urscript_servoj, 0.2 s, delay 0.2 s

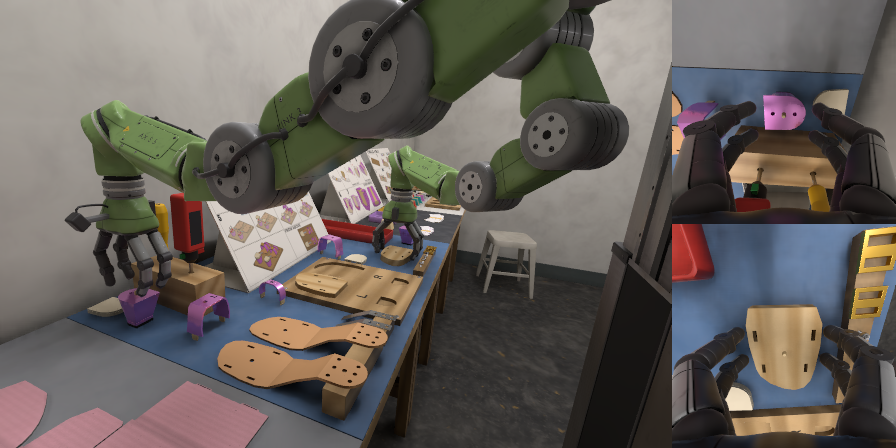R joints 45 -32 75 56 137 124 -84, 339 -452 22, 0 0 -100, -100 6 0, 88, tips 18 -52 147, 18 52 147, -18 52 147, -18 -52 147. L joints -8 51 -4 55 45 -128 -126, 663 121 83, 0 0 -100, 100 1 0, 62, tips 18 39 147, 18 -39 146, -18 -39 146, -18 39 146. Torso joints 713. Base. Camera 120 483 347, 39 -88 -26, -91 -42 4
servoj([0.7789, -0.5532, 1.3102, 0.9831, 2.3887, 2.1586, -1.4669]) # right
rq_move(77) # right
set_thumb([0.018, -0.052, 0.147]) # right
set_index([0.018, 0.052, 0.147]) # right
set_middle([-0.018, 0.052, 0.147]) # right
set_ring([-0.018, -0.052, 0.147]) # right
servoj([-0.1318, 0.8981, -0.0715, 0.9583, 0.7919, -2.2317, -2.2011]) # left
rq_move(130) # left
set_thumb([0.018, 0.039, 0.147]) # left
set_index([0.018, -0.039, 0.146]) # left
set_middle([-0.018, -0.039, 0.146]) # left
set_ring([-0.018, 0.039, 0.146]) # left
set_torso([0.713])
set_base([0.000, 0.000, 0.0000])

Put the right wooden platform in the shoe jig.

servoj([0.7826, -0.5456, 1.3072, 0.9755, 2.3912, 2.1635, -1.4648]) # right
rq_move(119) # right
set_thumb([0.018, -0.048, 0.147]) # right
set_index([0.018, 0.042, 0.147]) # right
set_middle([-0.018, 0.040, 0.147]) # right
set_ring([-0.018, -0.040, 0.147]) # right
set_index([0.018, -0.039, 0.147]) # left
set_middle([-0.018, -0.039, 0.147]) # left
set_ring([-0.018, 0.039, 0.147]) # left
set_base([0.000, 0.000, 0.0002])
